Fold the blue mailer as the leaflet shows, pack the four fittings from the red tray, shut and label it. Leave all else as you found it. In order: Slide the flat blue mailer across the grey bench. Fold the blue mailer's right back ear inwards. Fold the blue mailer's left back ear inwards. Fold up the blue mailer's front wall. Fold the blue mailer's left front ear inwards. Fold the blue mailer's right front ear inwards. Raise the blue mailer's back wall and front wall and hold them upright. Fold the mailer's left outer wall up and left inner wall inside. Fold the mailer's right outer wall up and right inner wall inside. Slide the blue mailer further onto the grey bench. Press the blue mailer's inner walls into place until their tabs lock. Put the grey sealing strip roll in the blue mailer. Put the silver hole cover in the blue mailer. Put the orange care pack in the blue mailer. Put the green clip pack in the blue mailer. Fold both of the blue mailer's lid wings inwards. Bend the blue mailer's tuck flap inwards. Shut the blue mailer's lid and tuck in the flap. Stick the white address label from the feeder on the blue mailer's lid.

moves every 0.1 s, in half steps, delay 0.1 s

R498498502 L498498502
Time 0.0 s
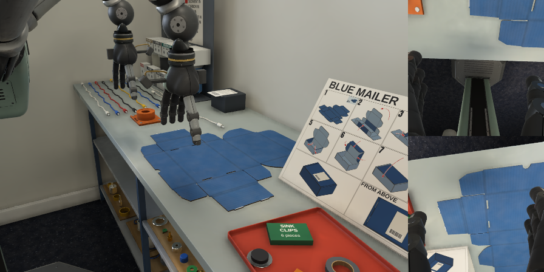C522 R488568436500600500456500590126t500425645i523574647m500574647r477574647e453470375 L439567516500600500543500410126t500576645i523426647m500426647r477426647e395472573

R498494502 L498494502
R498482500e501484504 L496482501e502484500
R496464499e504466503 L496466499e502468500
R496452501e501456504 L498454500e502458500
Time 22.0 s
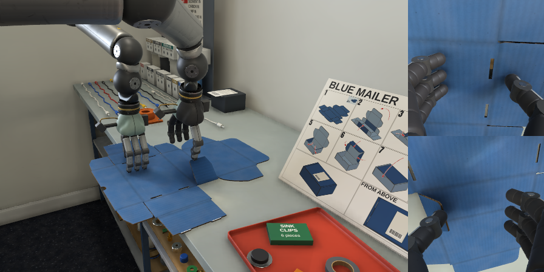C522 R490590463490598519452478585074t500453645i523545646m500545646r477545646e479495382 L448609472497600497452502587076t500547645i523454646m500454647r477455647e402506520

R528458447512500508500
R514482473
hold
Lr500496501
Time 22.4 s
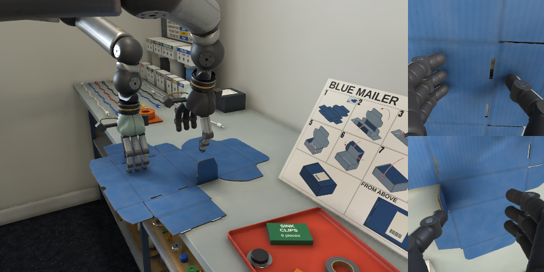C522 R495580454485595527454469583074t500453645i523545646m500545646r477545646e483491367 L448608472497600497451501587076t500547645i523454646m500454647r477456647e402506520

hold
Lr500496501
R500500496
R502502496
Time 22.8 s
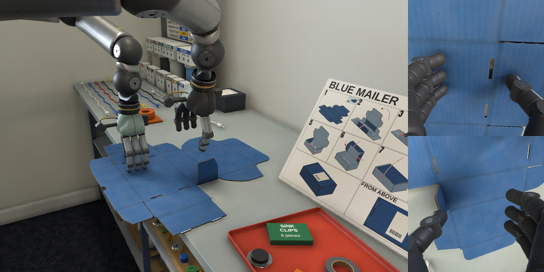C522 R495580454485595527454469583074t500453645i523545646m500545646r477545646e483491367 L448609472497600497452502587076t500547645i523454646m500454647r477455647e402506520

hold
Lr500496500
hold
R499498497
R495500493498498499500 L501502503
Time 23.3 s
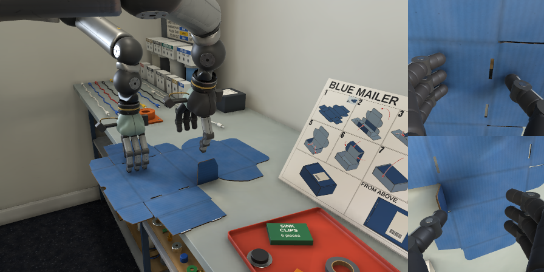C522 R495581454485595527454469583074t500453645i523545646m500545646r477545646e483492367 L448609472497600497452502587076t500547645i523454646m500454647r477455646e402506520

R472510467490496493500 L507482513496498500500r500496501
R447524441481496488500e502492483 L514458525488498494500
R431530437479496484500e500492491 L517454541482496486500r500501500
R424536447479498480500e498500508 L521464551478496482500r500503500e429488551
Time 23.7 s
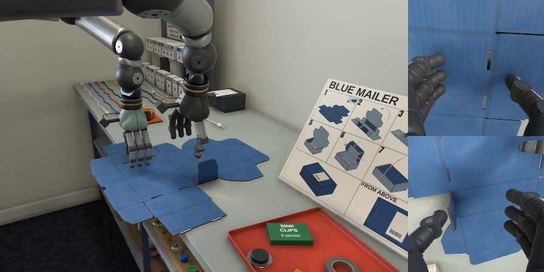C522 R490584447489597519451478584074t500453645i523545646m500545646r477545646e483491364 L450605475499600492451506587076t500547645i523454646m500454647r477451647e398504523

R421544457480500478500e498510526 L522474557473496479500e428494548
R426552464483500480500e495518536 L526478559473496479500
R441568470488500492500e498536530 L528490564473496479500
R457578473493500501500 L530496572472498481500
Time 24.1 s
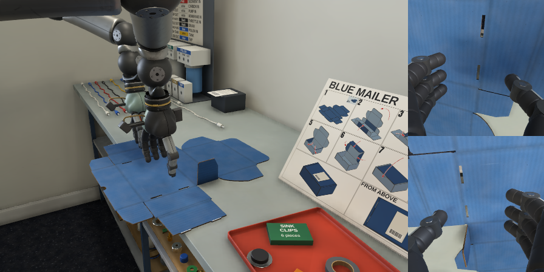C522 R474594437504600505448498586074t500453645i523545646m500545646r477545646e483492368 L456598487514596474451530582076t500547645i523454646m500454647r477454647e382502534

R477566484500500500500 L531502579472500481500
R489546490503498495500 L528512576473500483500
R496520495508500488500 L522516550480498487500
R493508496512500481500 L510522519488498492500
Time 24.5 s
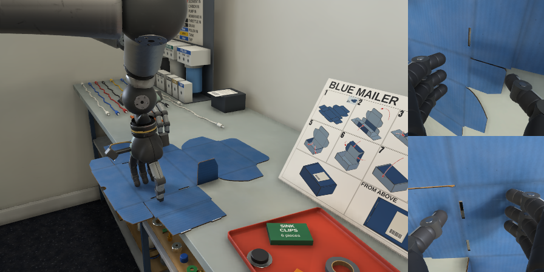C522 R468608433506600503448500585074t500453645i523545646m500545646r477545646e482501370 L463599503527585454456553573076t500547645i523454646m500454647r477454647e374506537

R494508495514500478500 L504516502496500495500
R494508495513500480500i500502501
R496506495506500488500m500501501
Rt500499501m500501501
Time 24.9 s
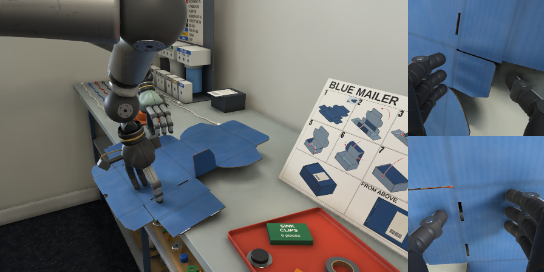C522 R468609433521597513448500586074t500453645i523544646m500545646r477545646e483502368 L465602506530581450458559570076t500547645i523454646m500454647r477454647e374509537

Rt500499500
Ri500502500m500502500
Ri500503500m500502500 L502498496
L507498486498500499500
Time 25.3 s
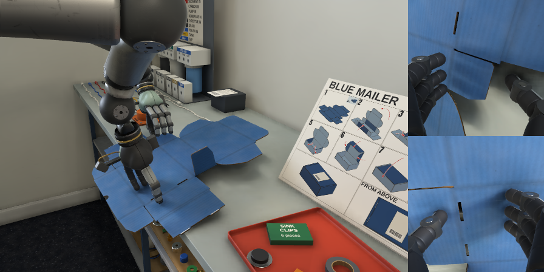C522 R467609433522597514448500585074t500453645i523544647m500545647r477545646e483502368 L465602506530581450458558570076t500547645i523454646m500454647r477454647e373509537

L514498473496500498500
R503504499493500510500 L517498468496500498500
R508504502487500520500m500503500 L517496471496500498500
R510504503485500524500e497492519 L510492480
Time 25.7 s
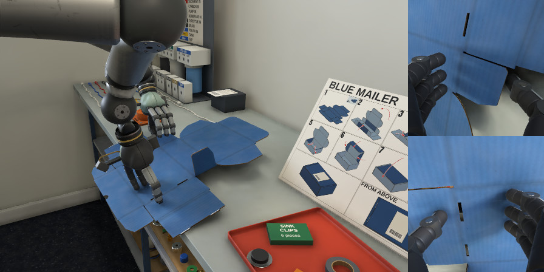C522 R467609433519597512448500585074t500453645i523545647m500545646r477545646e483502368 L467602501531580448459560568076t500547645i523454646m500454647r477454647e375511536

R512504504484500523500e496496525 L506484488500500500500e507494499
R511508506484500523500r500500501e493508526 L512470477512500506500
R512510504485502519500m500503501e492510532 L525458461525500513500t500498500
R506512501490502511500m500503501r500501501 L535464441531500518500
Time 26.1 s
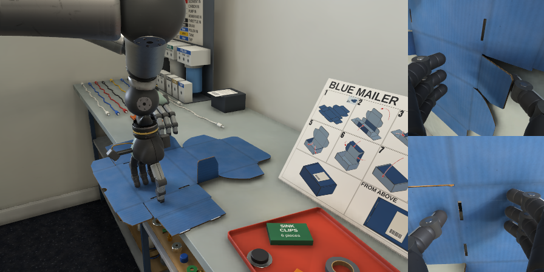C522 R469608434501600501447499585075t500453645i523546646m500545646r477545646e482501370 L470598498530581450458558570077t500549645i523454646m500454647r477454647e378508535

R504512497494502503500 L540478431532500521500t500498500
Ri500499500r500502502 L544502428532500521500
L543530430533500519500t500497500
Rr500502502 L536554440531500518500
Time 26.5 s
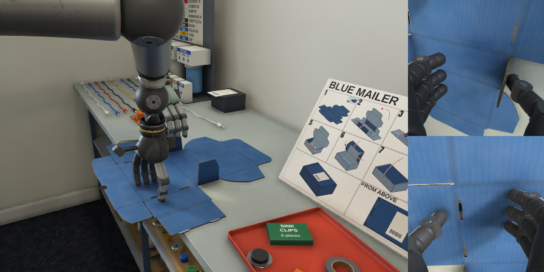C522 R469608434495600499447498585075t500453645i523547647m500545647r477545646e482501372 L478595484517594471451534580076t500548645i523454646m500454647r477454647e397502524

Ri500499500 L526564455527500517500
Rr500502502 L513544475518500509500
Rr500502502 L504508493
Rr500502502 L500460500496500495500
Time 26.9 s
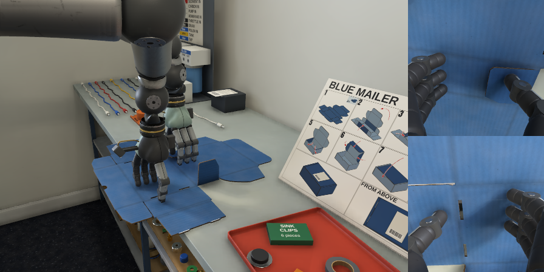C522 R469608434495600500447498585075t500453645i523546647m500546647r477545646e482501372 L484606475506599490449512585075t500546645i523454646m500454647r477454647e415505505

L499422502488500494500e477458535
L486408513484500492500t500500499
Rt500500501m500501500 L470418523486500493500t500501500
Rr500503502 L443438527491500495500
